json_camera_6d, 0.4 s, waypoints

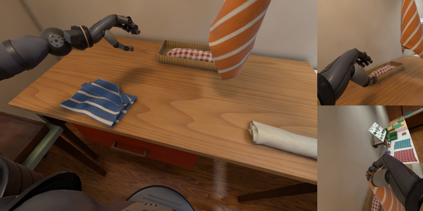R 244 -420 159, 23 -44 87, 97 20 -15, 0, tips 14 43 122, 18 55 126, 4 58 126, -13 50 122, -27 52 109. L -89 -229 475, 76 20 62, -34 93 12, 44, tips 15 -17 124, 21 -76 125, 4 -77 125, -13 -77 121, -28 -78 109. Base. Head 15 52. Camera 1288, 0 -62 -79
{"right": {"position": [0.244, -0.420, 0.159], "rotation": [0.104, -0.879, -0.466, 0.969, 0.196, -0.153], "gripper": 0.000, "thumb": [0.014, 0.043, 0.122], "index": [0.018, 0.055, 0.126], "middle": [0.004, 0.058, 0.126], "ring": [-0.013, 0.050, 0.122], "little": [-0.027, 0.052, 0.109]}, "left": {"position": [-0.089, -0.229, 0.475], "rotation": [0.556, 0.296, -0.777, -0.337, 0.935, 0.115], "gripper": 0.044, "thumb": [0.015, -0.017, 0.124], "index": [0.021, -0.076, 0.125], "middle": [0.004, -0.077, 0.125], "ring": [-0.013, -0.077, 0.121], "little": [-0.028, -0.078, 0.109]}, "base": [0.000, 0.000, 0.000], "head": [0.261, 0.907]}

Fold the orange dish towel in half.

{"right": {"position": [0.243, -0.420, 0.159], "rotation": [0.104, -0.879, -0.466, 0.969, 0.196, -0.152], "gripper": 0.000, "thumb": [0.019, 0.064, 0.112], "index": [0.019, 0.040, 0.119], "middle": [0.004, 0.048, 0.122], "ring": [-0.013, 0.050, 0.122], "little": [-0.027, 0.052, 0.109]}, "left": {"position": [-0.074, -0.231, 0.480], "rotation": [0.549, 0.223, -0.806, -0.263, 0.961, 0.087], "gripper": 0.044, "thumb": [0.015, -0.017, 0.124], "index": [0.021, -0.076, 0.125], "middle": [0.004, -0.077, 0.125], "ring": [-0.013, -0.076, 0.121], "little": [-0.028, -0.078, 0.109]}, "base": [0.000, 0.000, 0.000], "head": [0.260, 0.908]}
